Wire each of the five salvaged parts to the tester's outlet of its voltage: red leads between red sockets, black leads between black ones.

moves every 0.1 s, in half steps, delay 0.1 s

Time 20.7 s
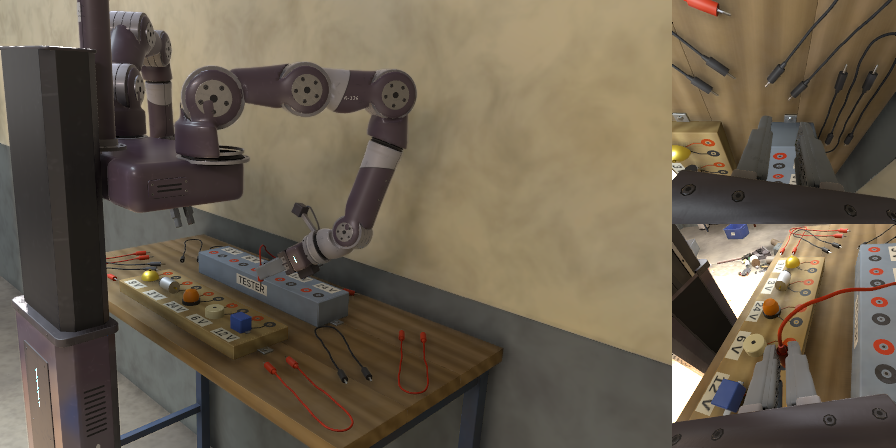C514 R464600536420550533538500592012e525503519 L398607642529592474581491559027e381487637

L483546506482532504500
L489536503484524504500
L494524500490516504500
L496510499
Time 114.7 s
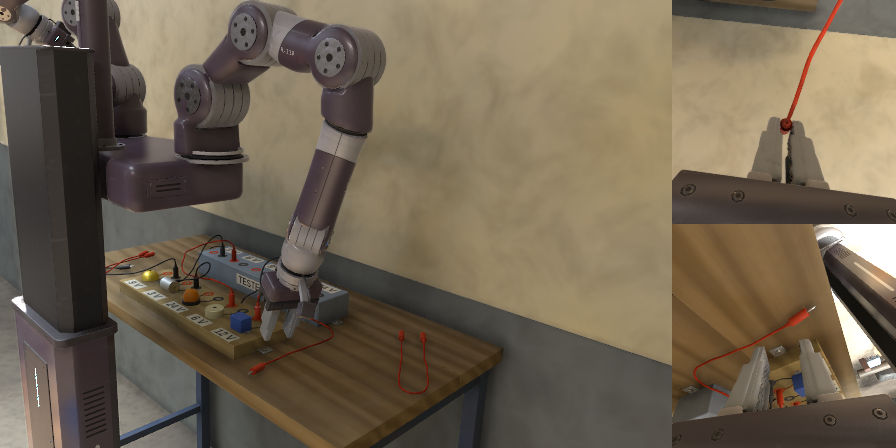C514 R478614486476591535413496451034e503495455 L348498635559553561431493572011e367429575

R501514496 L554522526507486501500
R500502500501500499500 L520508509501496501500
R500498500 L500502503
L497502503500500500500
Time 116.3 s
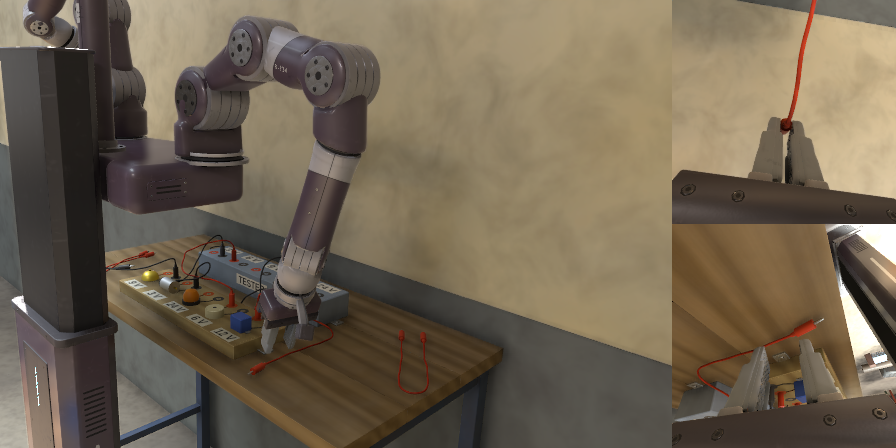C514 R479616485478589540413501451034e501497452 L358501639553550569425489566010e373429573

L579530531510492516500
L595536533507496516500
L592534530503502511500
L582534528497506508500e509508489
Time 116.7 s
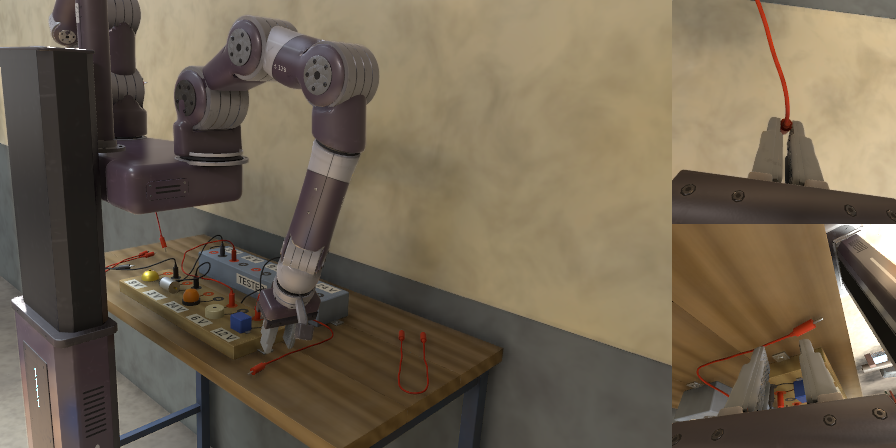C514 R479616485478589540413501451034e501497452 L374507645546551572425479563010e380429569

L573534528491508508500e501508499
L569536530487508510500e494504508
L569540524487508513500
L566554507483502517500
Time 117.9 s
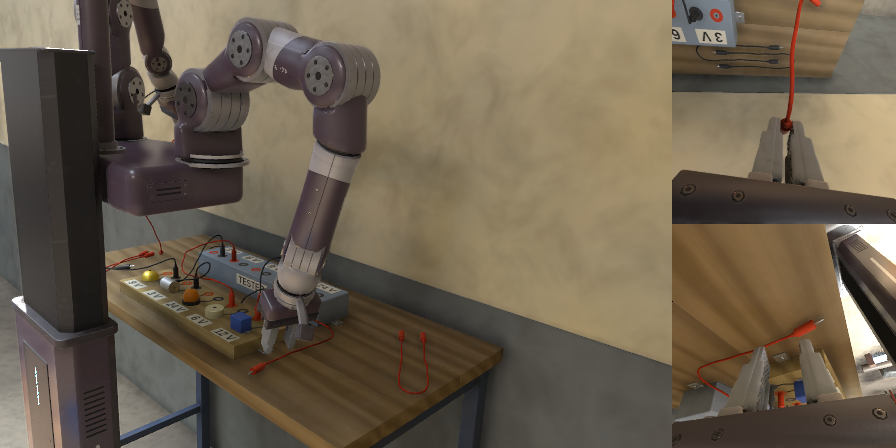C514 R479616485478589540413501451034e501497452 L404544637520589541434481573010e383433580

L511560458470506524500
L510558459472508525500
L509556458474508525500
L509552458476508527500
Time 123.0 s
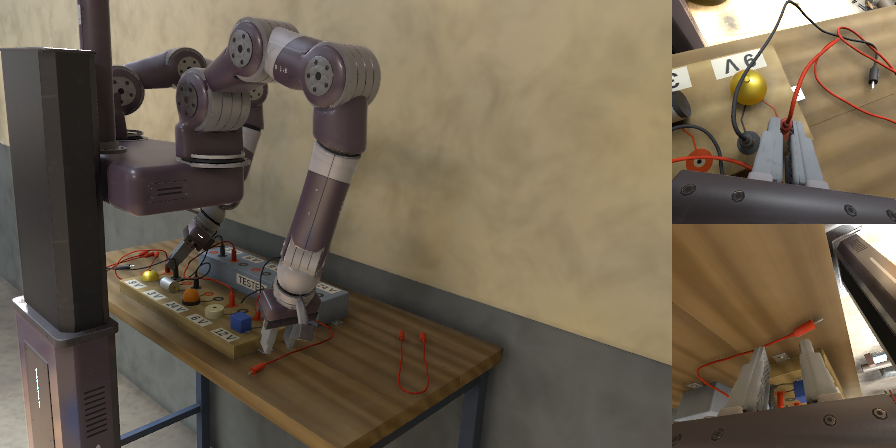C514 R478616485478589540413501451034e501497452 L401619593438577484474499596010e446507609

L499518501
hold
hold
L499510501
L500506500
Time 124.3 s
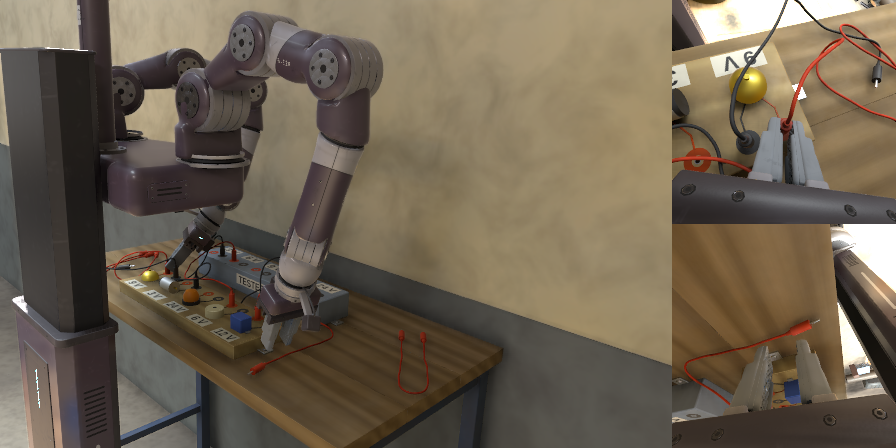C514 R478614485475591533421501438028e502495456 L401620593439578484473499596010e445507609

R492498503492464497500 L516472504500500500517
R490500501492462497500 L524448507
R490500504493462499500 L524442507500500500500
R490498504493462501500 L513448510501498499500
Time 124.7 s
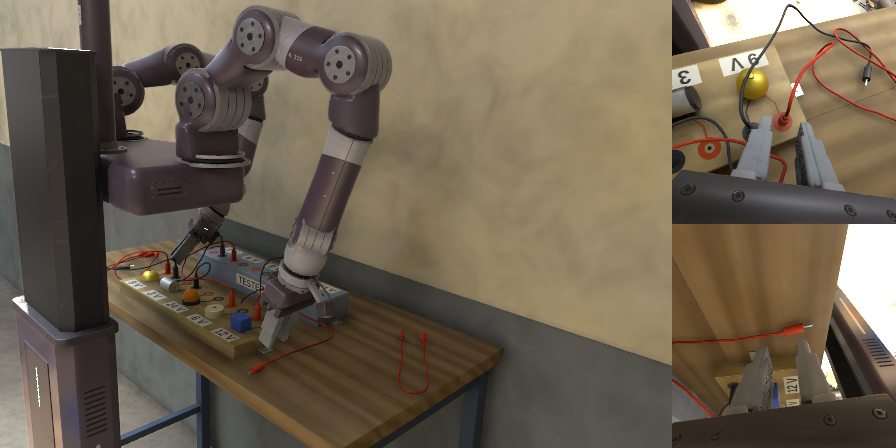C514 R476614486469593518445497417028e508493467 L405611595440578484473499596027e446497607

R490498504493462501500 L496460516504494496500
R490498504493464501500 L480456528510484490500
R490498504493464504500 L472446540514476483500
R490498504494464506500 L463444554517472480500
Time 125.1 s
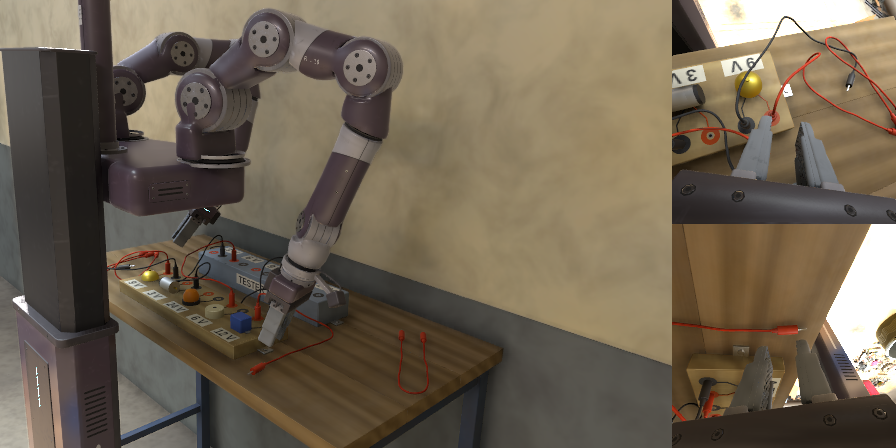C514 R475614487464593503470492405028e514494478 L403600600448584484463495593027e437483613

R492498503494462506500 L455446565518472482500
R492498503494462506500 L449456573518472482500
R493498501494464508500 L445470581520472483500
R493498501494464508500 L443494585520472483500
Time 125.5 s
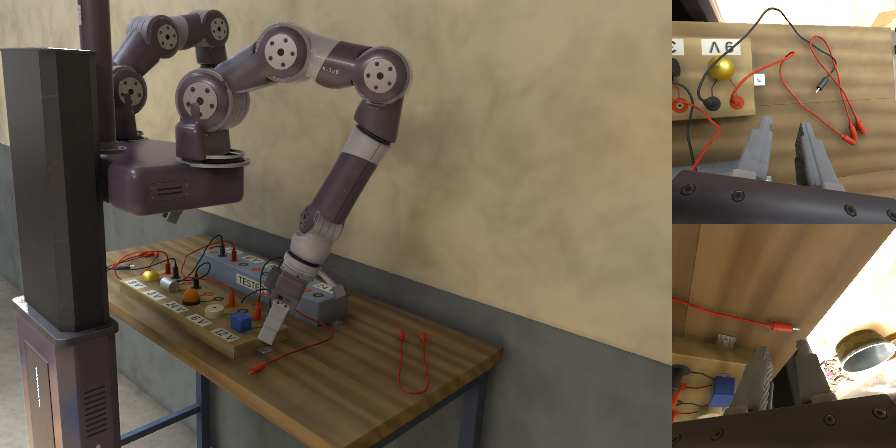C514 R474614487461591491495487401028e519496486 L394592614463592485445491583027e419471622

R494498503496464510500 L443512585521472482500
R494498503494464511500 L443528585520472480500
R494498503494464511500 L443538582520472480500
R496498504496466513500 L446546579521472482500
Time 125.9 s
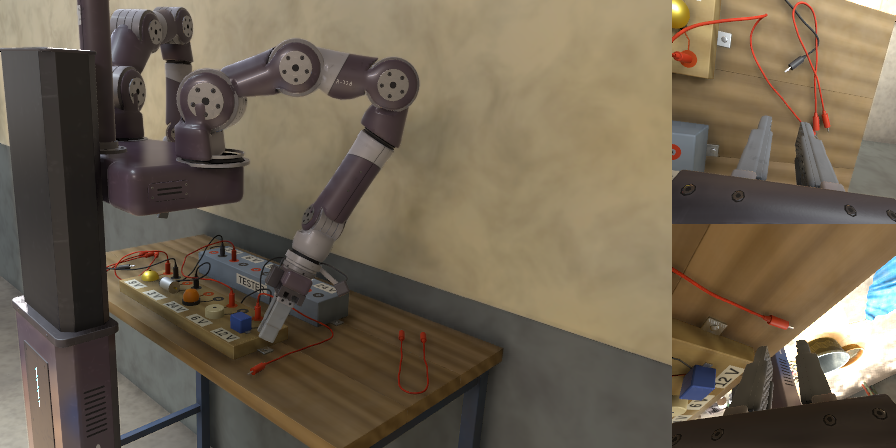C514 R473614488458587476523484404028e524499500 L382596632479597492427490568027e396470629

R494498503494466514500 L449550576521472482500
R496498501496466516500 L455554565520472480500
R497498503496466516500 L460554556520470480500
R497498503496466518500 L466552545521470482500
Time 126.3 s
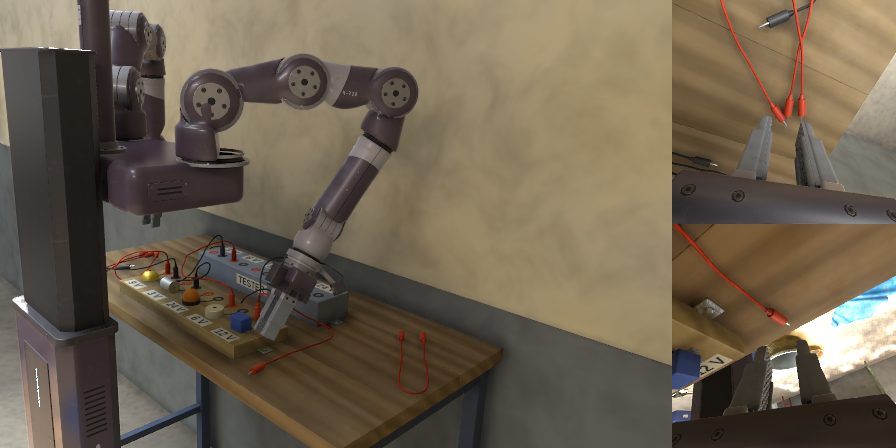C514 R472613489457582462548485414028e525503514 L372607647494600503413494549027e378480633

R499498501494468520500 L474548534520472483500
R499500501494468520500 L483536523516480484500
R500502500496468521500 L489524514511486489500
R500506500496470521500 L493514507507492496500
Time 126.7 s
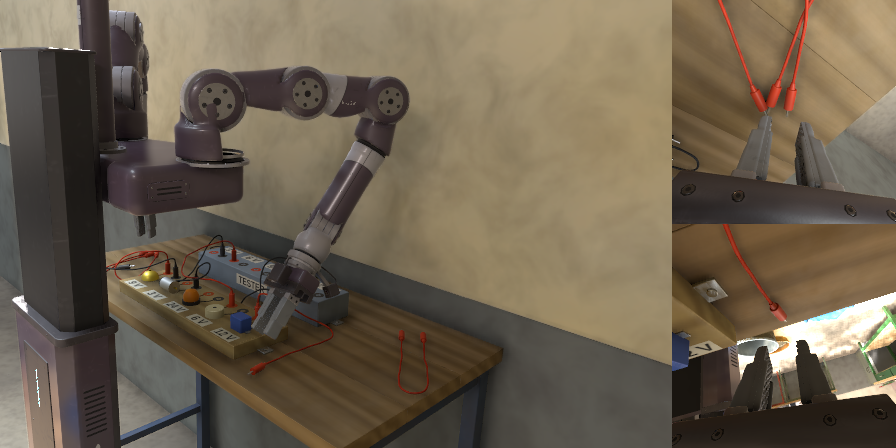C514 R472613489457573447570490429028e523507527 L367616653505599514406500533027e368491629

R500508500496472521500
R501508499496478518500
R501506499499486513500
R499504499500492506500
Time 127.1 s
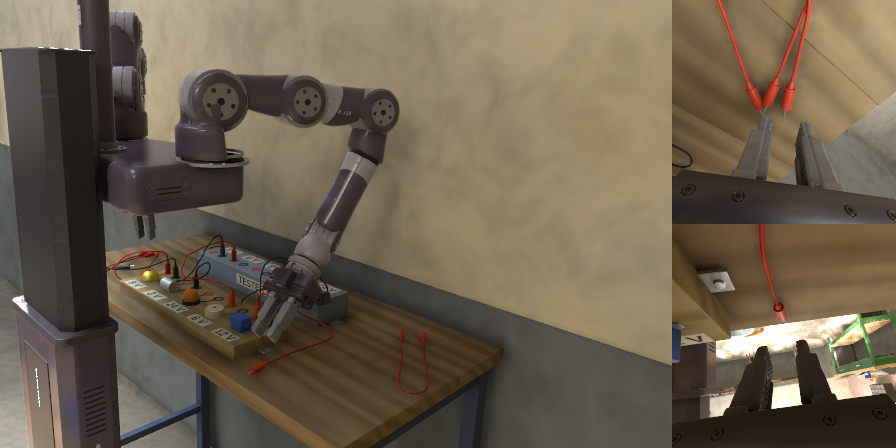C514 R472615490458565437582499443028e519512536 L367618654505599516405500530027e367494628

hold
hold
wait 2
R501500499 L500498497
R503500494 L501498496
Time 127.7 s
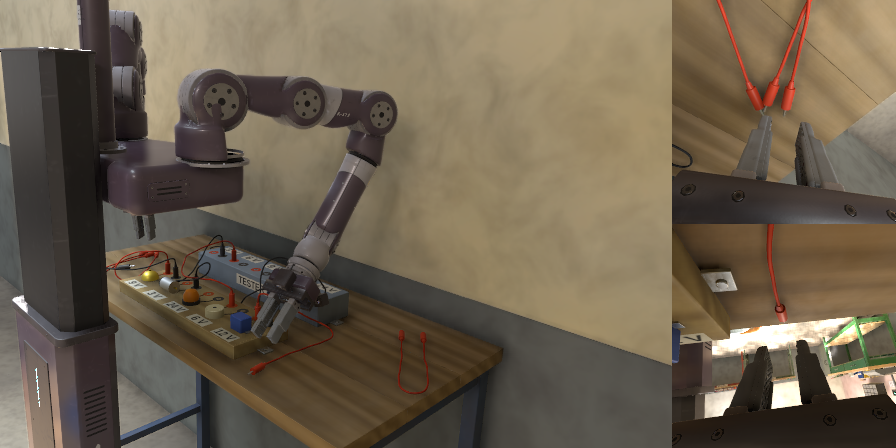C514 R472615490458564436584500445028e519514538 L367618654505599516405500530027e367494628

R503500494
hold
hold
hold
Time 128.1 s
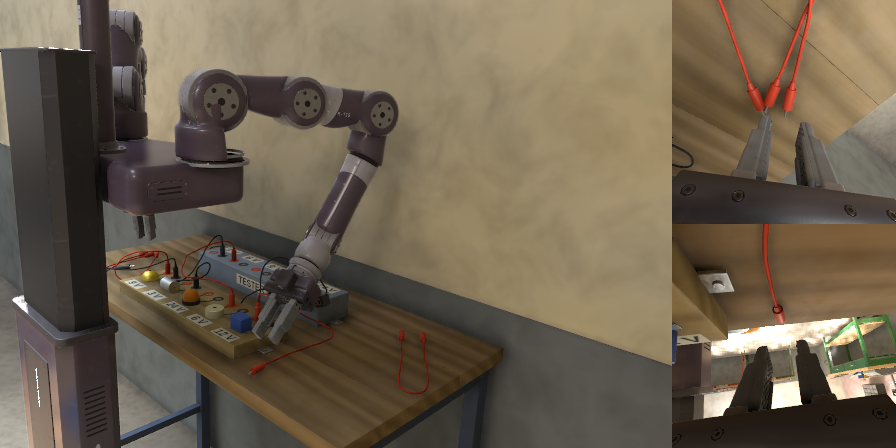C514 R472615489458564436584500445028e519513537 L367618654505599516405500531027e367494627

R494516492500500500493
R490534484
R489542483
R492540486
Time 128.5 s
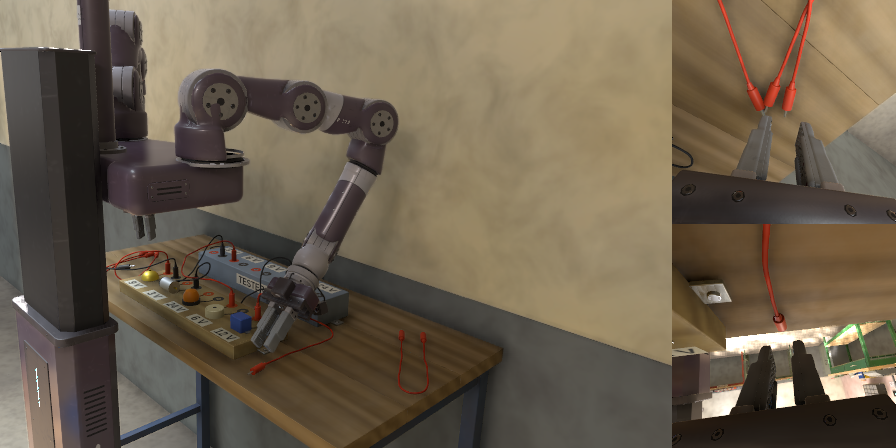C514 R471621487458564436584500445021e519520535 L367618654505599516405500531027e367494627

R492534489
R494526492
R497518494
R499512499
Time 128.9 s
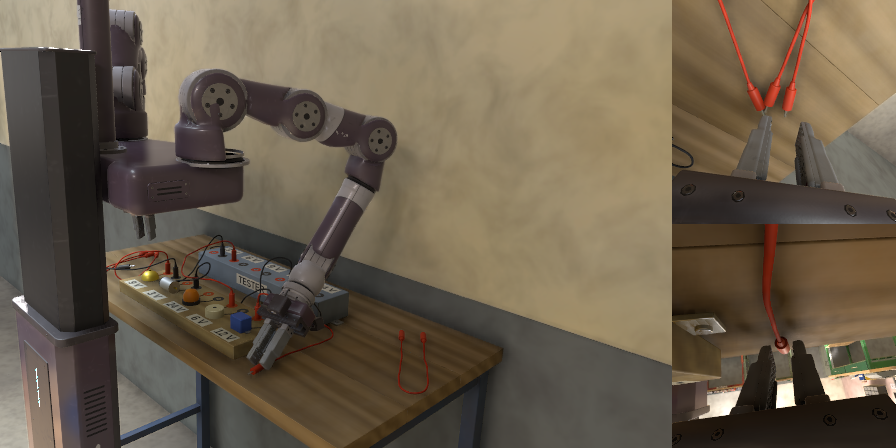C514 R470627485458564436584500445021e519527533 L367618654505599516405500530027e367494627

R500506500 L500498497
hold
R500504500501500499480
hold
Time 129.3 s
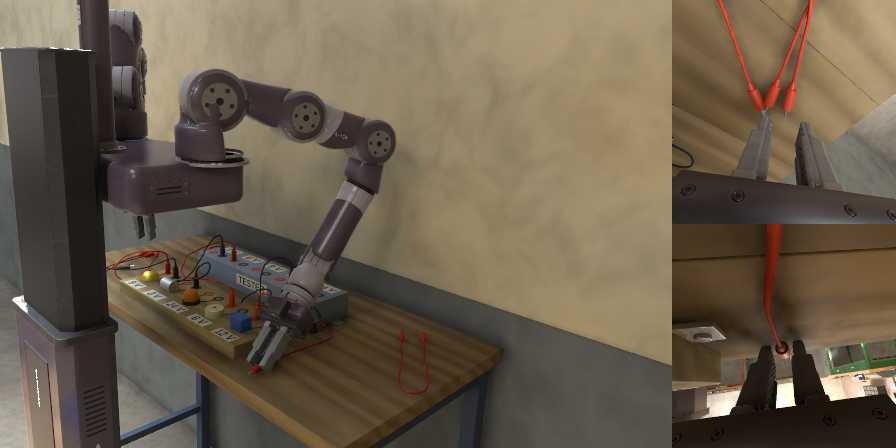C514 R470628485458564436584500445020e518527533 L367618654505599516405500531027e367494627

hold
R503504497
hold
L500496497
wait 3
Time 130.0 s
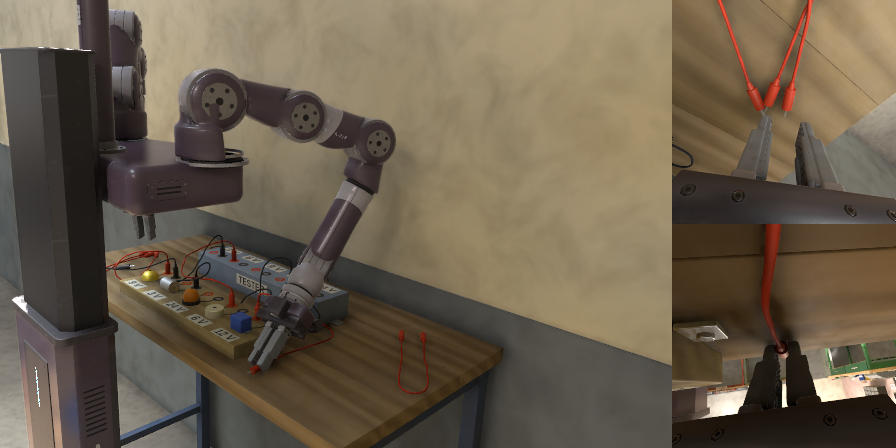C514 R469628486458564436584500445012e518527533 L367618654505599516405500530027e367493627

R503492497
R501480499500500497500
R497462503493500487500
R496448510489502475500
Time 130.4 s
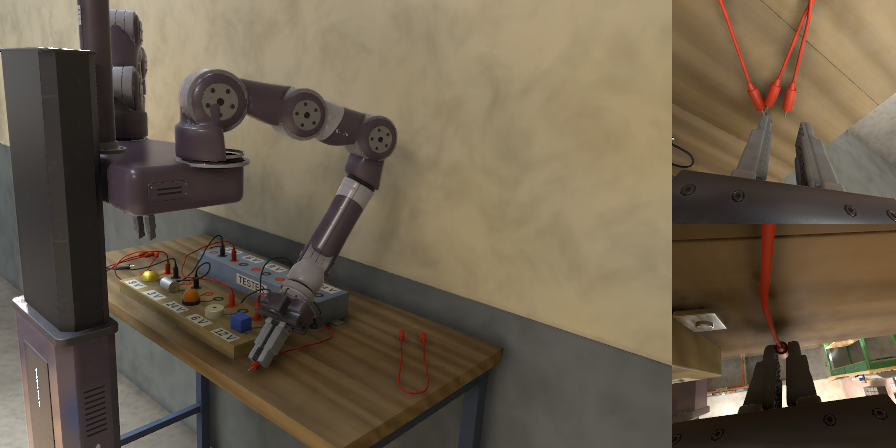C514 R470624486461565435584495445012e518523536 L367617654505598517405500530027e367493627

R491436523487504467500
R491430534486504466500
R491424545487504465500
R490420555492506463500
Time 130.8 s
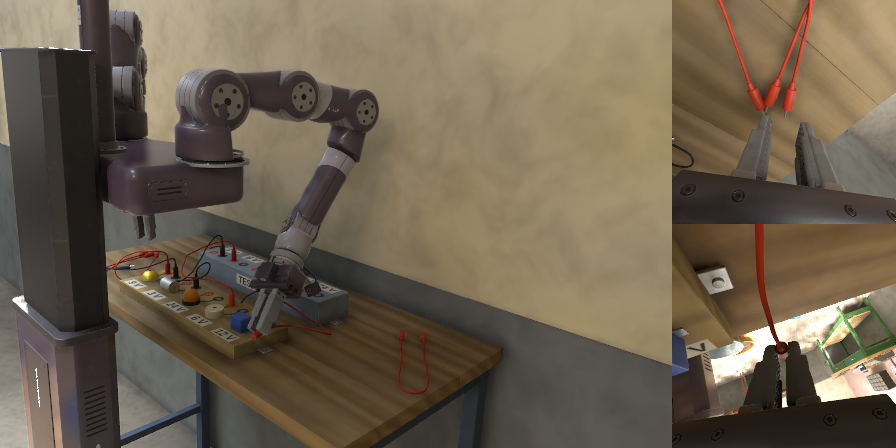C514 R469609494477567429578469445012e505509556 L367617654505599516405500530027e367493627

R491418562493506462500
R491420568494506463500
R491422571497506463500
R491424571500506463500
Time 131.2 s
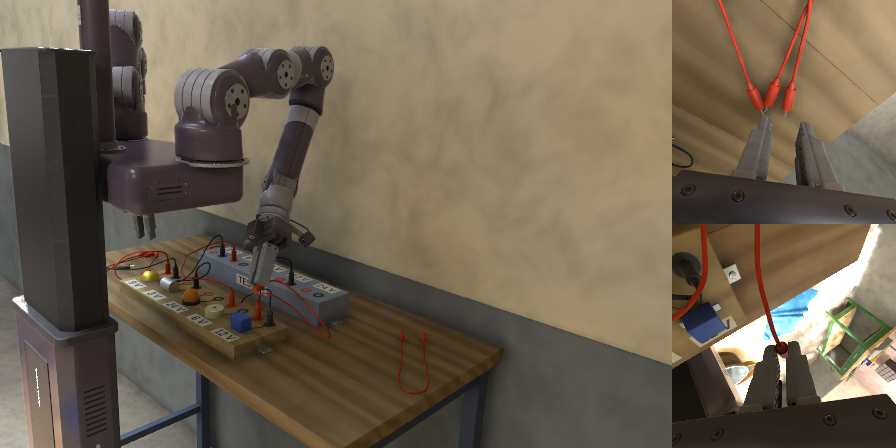C514 R467593507492569428566449444012e487492569 L367618654505599516405500530027e367493627

R490428569503506463500
R490432569503508463500
R491438571506508463500
R491444574510508465500
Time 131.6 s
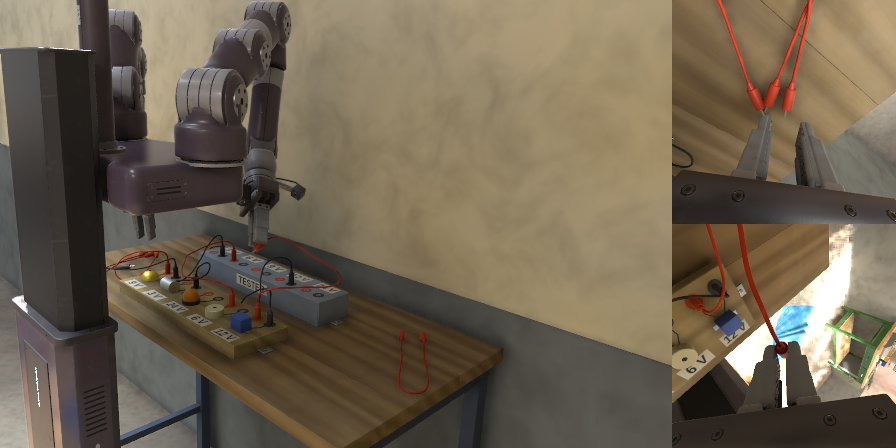C514 R465578522510571430546434440012e463471570 L367618654505599516405500530027e367493627

R491452574511508466500
R493462572513508465500
R493472572516508465500
R494478574517508466500
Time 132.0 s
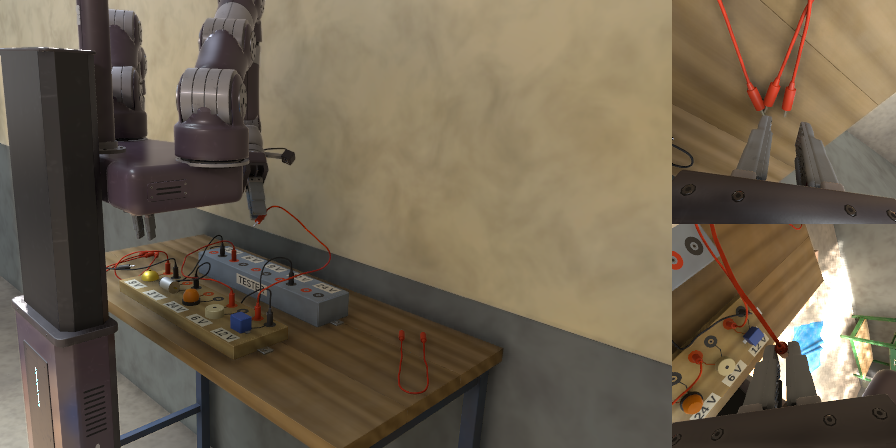C514 R463568541527573437522431431012e448458564 L367617654505599516405500530027e367493627

R494488574520508469500
R496498572523506469500
R496508569524508470500
R496516564526508472500
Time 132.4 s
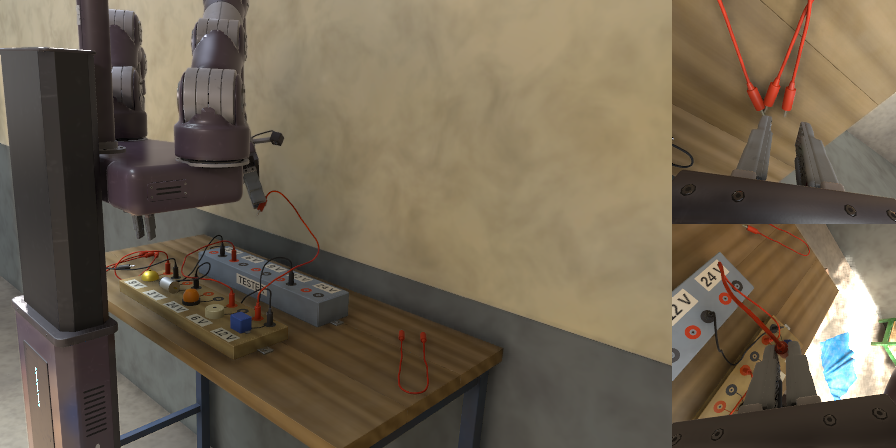C514 R462567557541574446502440420012e441459565 L367617654505599516405500530027e367493627

R497528557528508475500
R499536547530508476500
R499544538531508477500
R499552530533508479500
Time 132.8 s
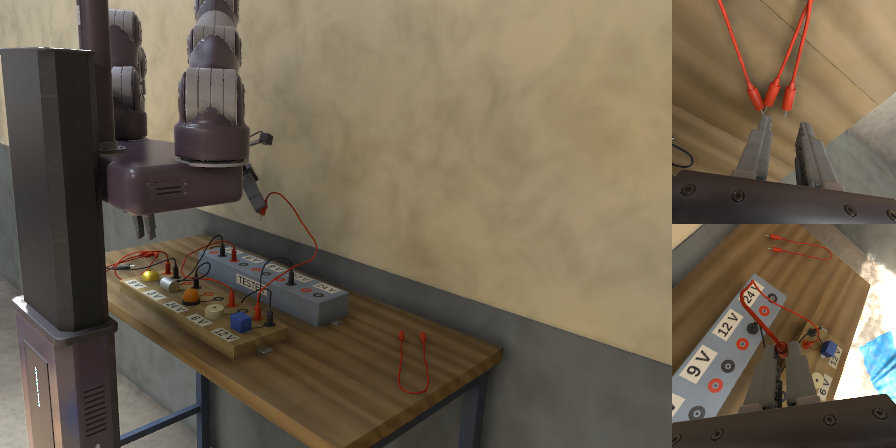C514 R461575568552575459487460409012e435466569 L367617654505599516405500530027e368493627

R500556520534508480500
R501558513537508483500
R501556504537508486500
R500550500534508489500
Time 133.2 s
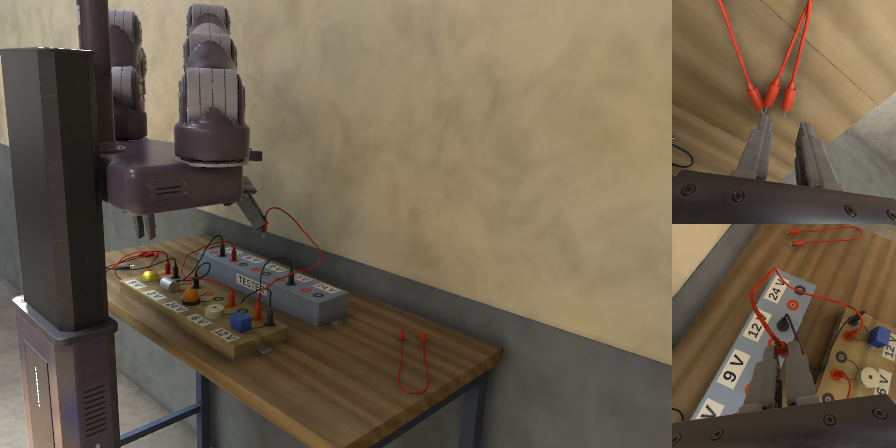C514 R461587572561576475478487403012e430475573 L367617654505599516405500530027e368493627

R500540497524506493500
R500528497514502497500
R500514497
hold
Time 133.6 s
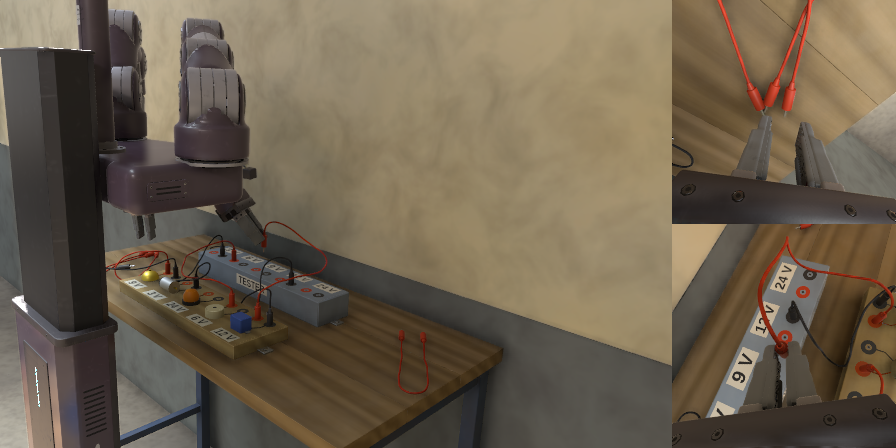C514 R461594572563576483475499403012e427481574 L367617654505599516405500530027e368493627

hold
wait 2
R521498493
R541500487501500499500
R547504485
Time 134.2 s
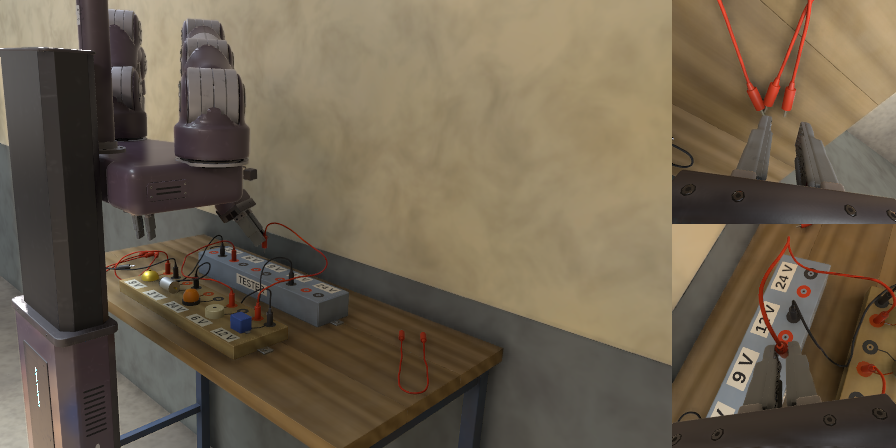C514 R464594571562576483475499403012e431481575 L367618654505599516405500531027e368493627

R541514487503498500500
R527536493
R511554494501500499500
R503556494
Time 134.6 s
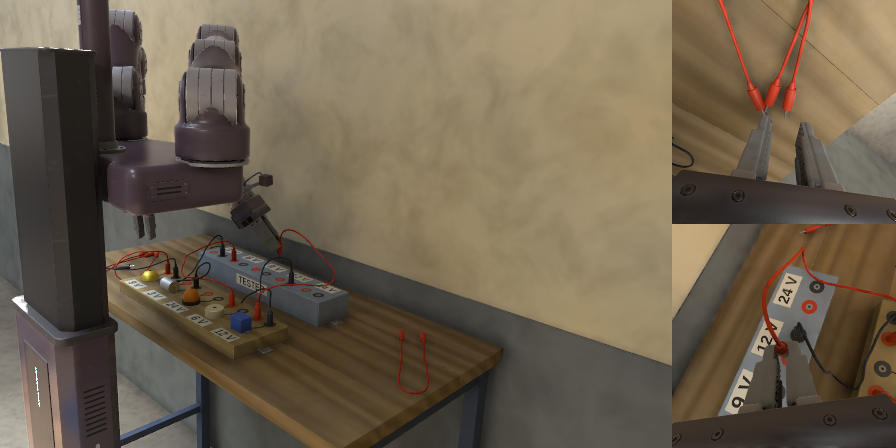C514 R472599570563576484475500403012e435488578 L367617654505599516405500531027e367493627

R500546497
R500532497
R500520497
hold
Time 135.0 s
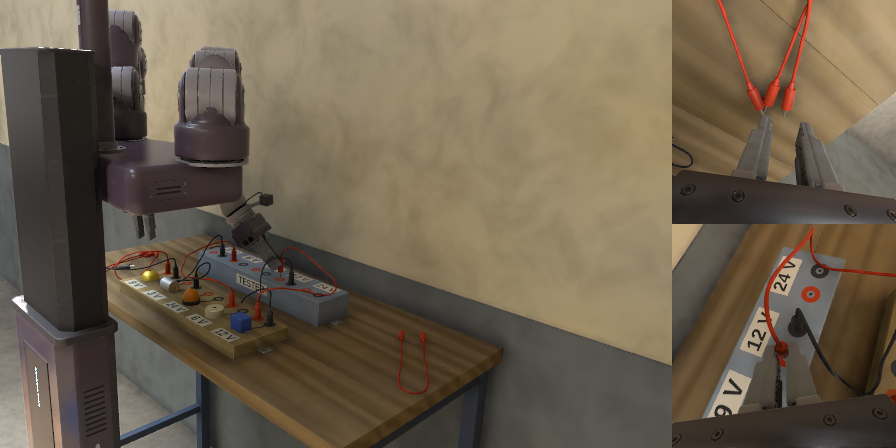C514 R472608570563576484475500403012e435495580 L367618654505599516405500530027e367493627

hold
hold
R500506497 L501514504500500500493
R500516497 L503530511
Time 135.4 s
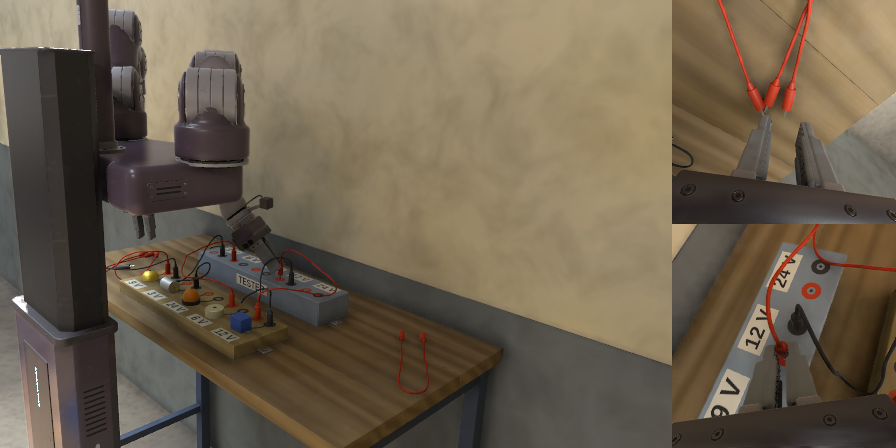C514 R472609570563576485475501403012e435497580 L367618654505599516405500530026e368495628

R500522497 L504538513501502499500
R501524496 L504538513
R501520496 L504532507
R501518496 L504524504
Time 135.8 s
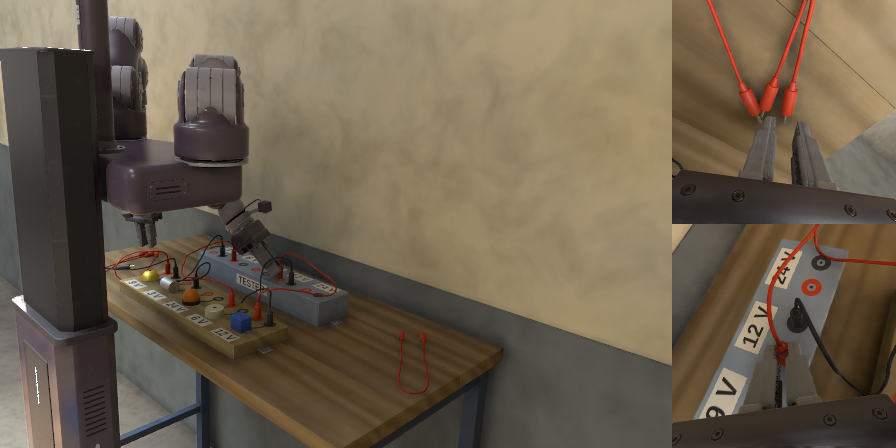C514 R472612570564575485476501403012e434500580 L368627657506598516405501531020e368503631

L503516503
L501510501500500500480
R501508496 L501504499
R501504496
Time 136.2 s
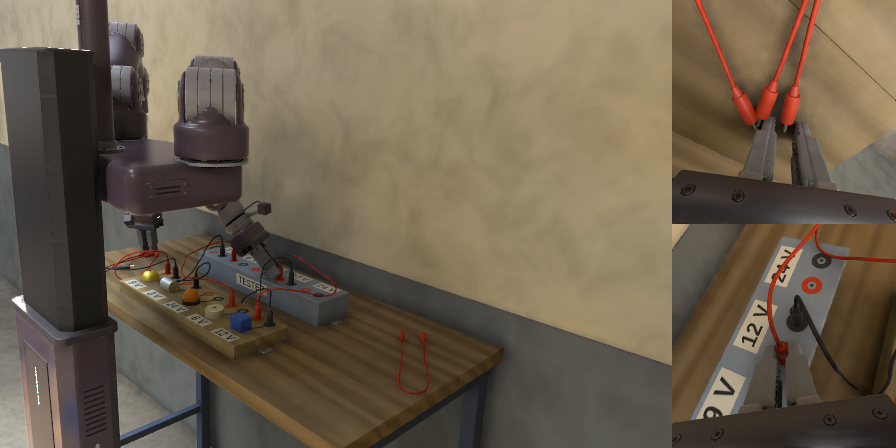C514 R472612570565575484476501403012e434500580 L368630658506598516405501531020e368506631

hold
hold
hold
hold
R501500496500500503510 L501480496
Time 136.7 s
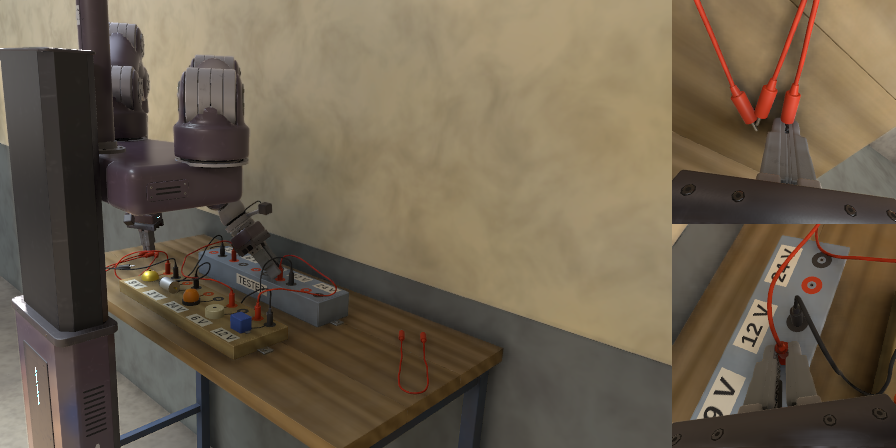C514 R472612570564575485476501403012e435500580 L368630658506598517405500531002e368506631

L499460499500498500500
R500498497 L473468516500492500500
R499496499 L452492525500488500500
R490486501 L460516520500490500500
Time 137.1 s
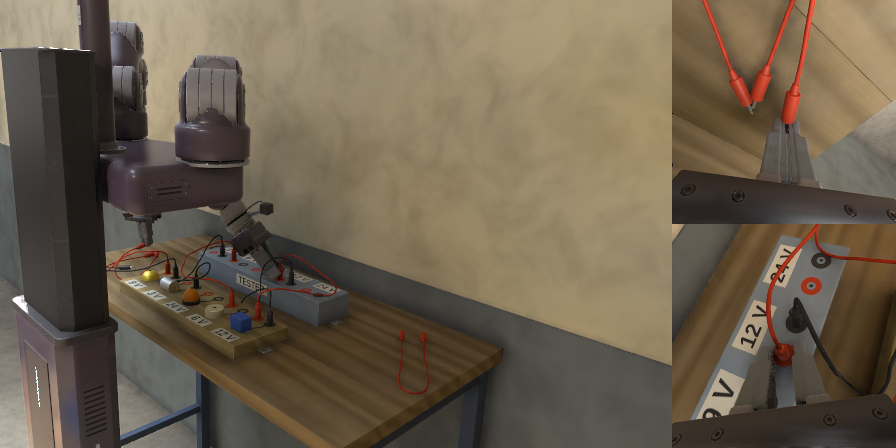C514 R472612569563576485476500403022e435500580 L364625660505598517404501528002e366501633

R483472503500500500506 L483528508
R476454504 L499522499
R475444503 L503508497
R487450496501502501500 L503500497
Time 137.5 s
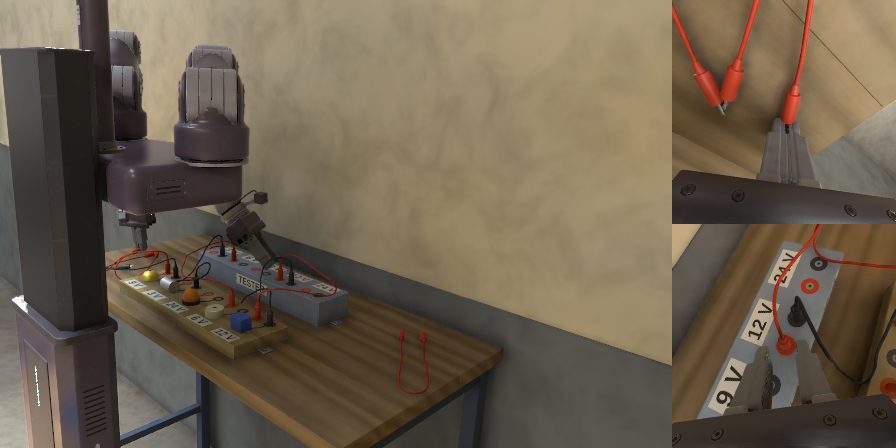C514 R467604571563576485476501403028e431490578 L361630662505598517403500525002e362505635

R506462492501506504500
R520462489506516511500
R531456483510524518500
R545458475513526521500
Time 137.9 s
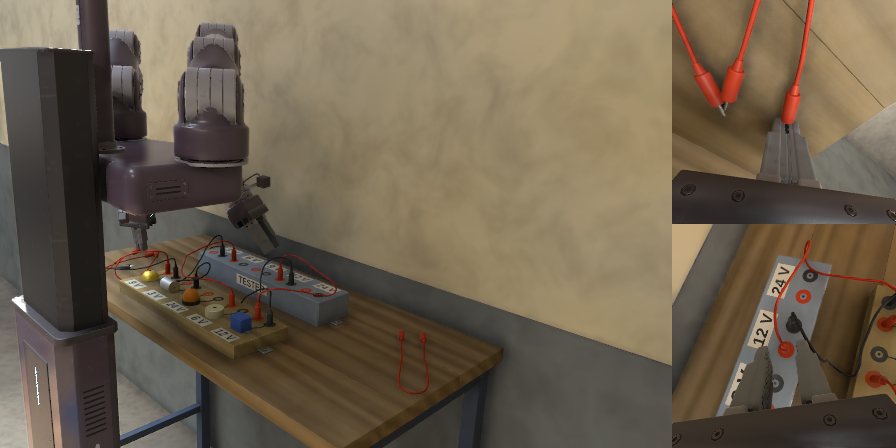C514 R469596569557581483468502405028e435482576 L361630662505598517403500525002e362506635

R554466469513526521500
R561476462513528521500
R565486461514528520500
R567494459516528518500
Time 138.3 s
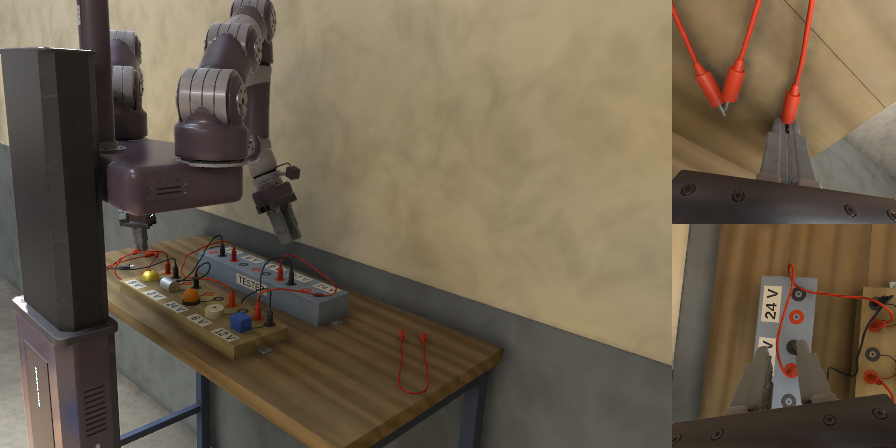C514 R483589562536591482447504415028e461467568 L361630662505598517403500525002e362506635

R568496458516526516500
R568496458516526516500
R567494459517526517500
R568494461518528516500
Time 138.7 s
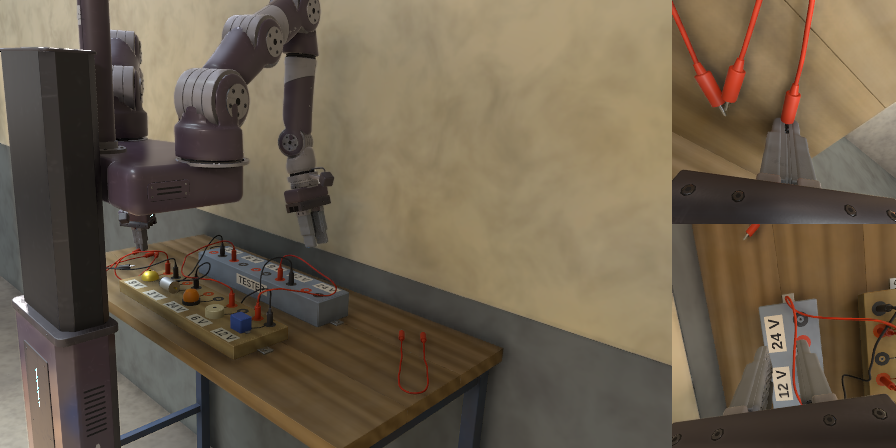C514 R498589554520597488430505428028e483463556 L361630662505598517403500525002e362506635

R569496459520528514500
R571496458520526514500
R569496456518526513500
R569498456520528511500
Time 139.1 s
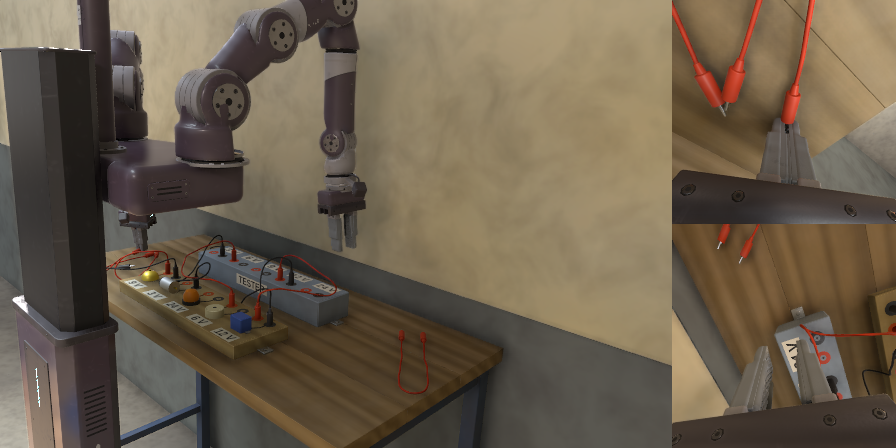C514 R511588546509600498418506443028e496462543 L361630662505598517403500525002e362506636

R571502458521528510500
R569510456521526510500
R569520456521526510500
R571530458523528509500 L499498499
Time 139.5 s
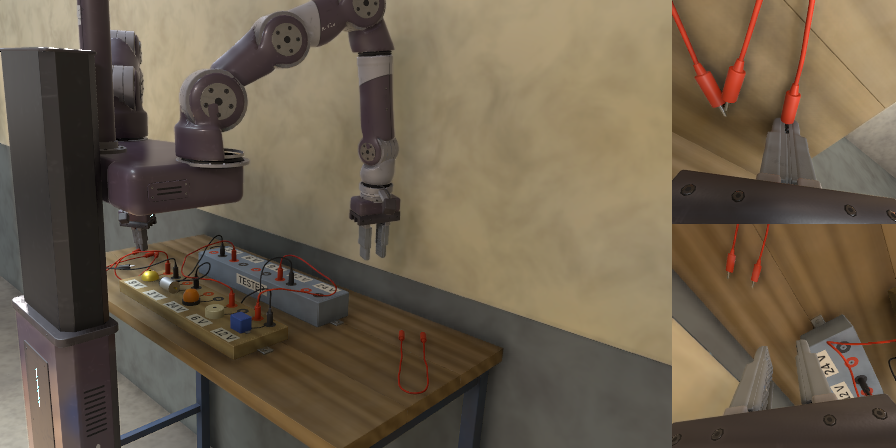C514 R526590537501599513408506462028e508464526 L361630662505598517403500525002e362506636

R571538458523528509500
R567546459524528507500
R562552461524528504500
R557554466523528503500
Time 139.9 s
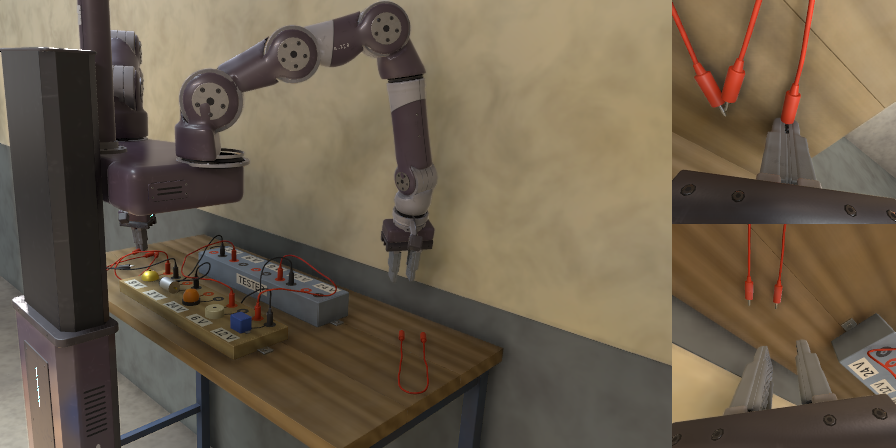C514 R542601528499595532401504485028e521480507 L361630662505598517403500525002e362506636

R548554472523528503500
R538552476524528501500
R530548482524526501500
R520538489518522501500
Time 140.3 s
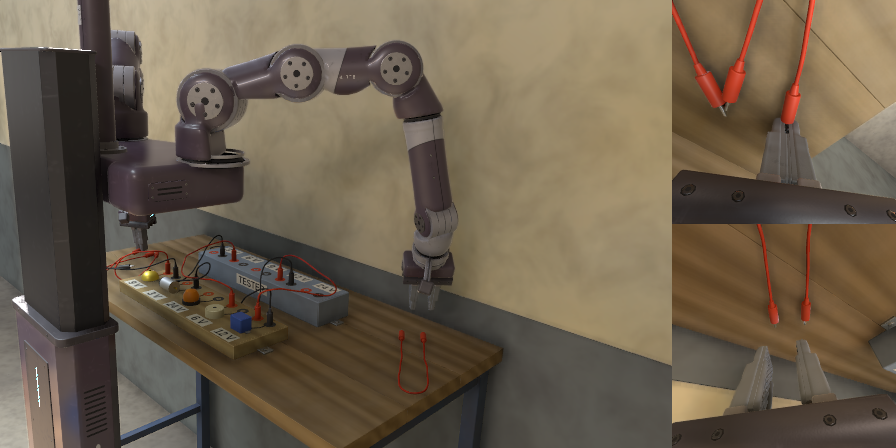C514 R550611523503589546400502504028e525493498 L361630662505598517403500525002e362506636

R513526493513516499500
R506512497
hold
hold
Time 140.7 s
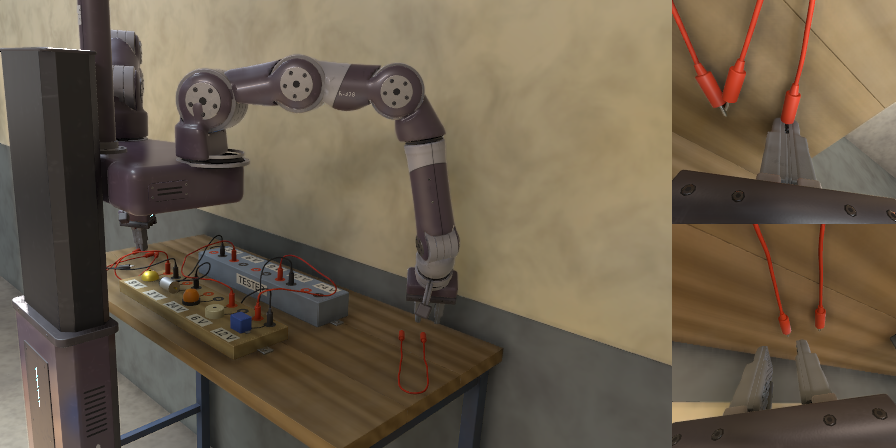C514 R553616522507585552401501513028e526502493 L361630662505598517403500525002e362506636

hold
hold
R497498500
hold
R497498500
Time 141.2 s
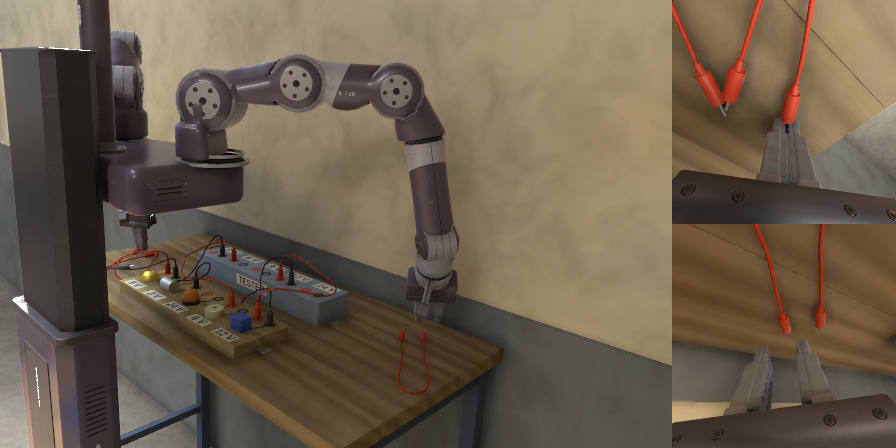C514 R553616522508585552401501513028e526501493 L361630662505598517403500525002e362506636

hold
hold
hold
R499514504513498499493 L499498499500500500519
R497532511527498499500
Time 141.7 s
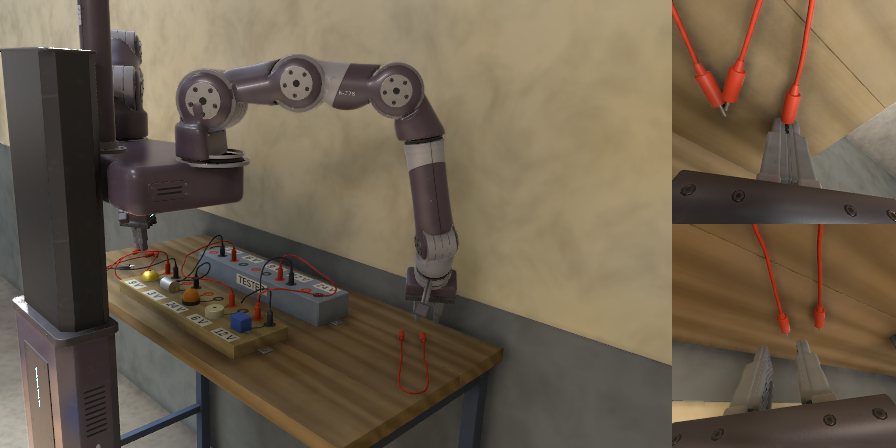C514 R553616522508584553401501513027e526501493 L361630662505598517403500525002e362506636

R497540511534498497500
R499538510533498496500
R499532507527500496500 L499492499
R499524504521500496500 L499482499500500500506
